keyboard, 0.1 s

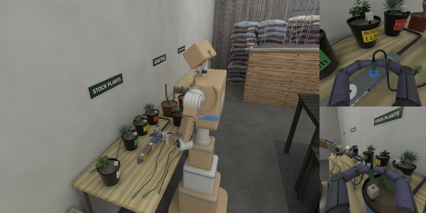R 196 770 1635, -87 -6 -48, -48 -1 88, 6, tips 0 -14 130, 0 8 131. L -101 890 1364, -44 41 80, 88 0 48, 6, tips 0 14 131, 0 -9 131. Base. Camera 983, -2 42 91, 100 5 0

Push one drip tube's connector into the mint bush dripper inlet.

R> f4 w1 x6 L> x6
